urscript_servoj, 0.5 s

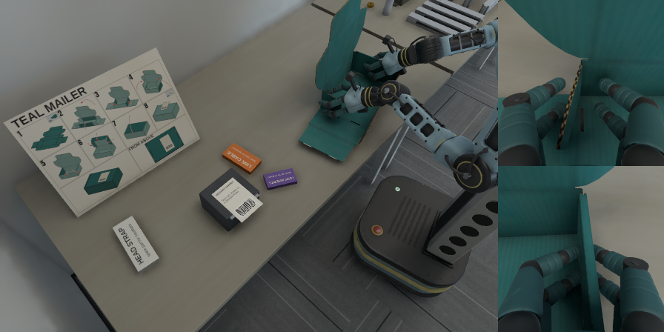R joints -3 27 -47 111 -26 -65 154, 434 -127 791, 72 -7 -69, -7 -100 3, 3, tips 19 -6 126, 19 13 129, -19 14 129, -19 -5 126. L joints -12 12 -31 106 -32 -46 138, 475 113 804, 81 -2 -58, -1 -100 1, 39, tips 18 28 131, 19 -26 131, -19 -27 131, -19 26 131. Torso joints 746. Base. Camera 221 946 1619, 33 -48 -81, -83 -56 -1
servoj([-0.0570, 0.4655, -0.8219, 1.9302, -0.4612, -1.1301, 2.6849]) # right
rq_move(248) # right
set_thumb([0.019, -0.006, 0.126]) # right
set_index([0.019, 0.013, 0.129]) # right
set_middle([-0.019, 0.014, 0.129]) # right
set_ring([-0.019, -0.005, 0.126]) # right
servoj([-0.2078, 0.2140, -0.5384, 1.8494, -0.5605, -0.7947, 2.4023]) # left
rq_move(167) # left
set_thumb([0.018, 0.028, 0.131]) # left
set_index([0.019, -0.026, 0.131]) # left
set_middle([-0.019, -0.027, 0.131]) # left
set_ring([-0.019, 0.026, 0.131]) # left
set_torso([0.746])
set_base([0.000, 0.000, 0.0000])

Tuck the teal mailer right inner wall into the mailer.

servoj([-0.0751, 0.5264, -0.8213, 1.9646, -0.4285, -1.0445, 2.6820]) # right
rq_move(255) # right
set_thumb([0.019, 0.003, 0.121]) # right
set_index([0.019, -0.019, 0.109]) # right
set_middle([-0.019, -0.017, 0.109]) # right
set_ring([-0.019, 0.015, 0.113]) # right
servoj([-0.2282, 0.2151, -0.5445, 1.9385, -0.5424, -0.8893, 2.3543]) # left
rq_move(173) # left
set_thumb([0.020, 0.026, 0.132]) # left
set_base([0.000, 0.000, 0.0002])
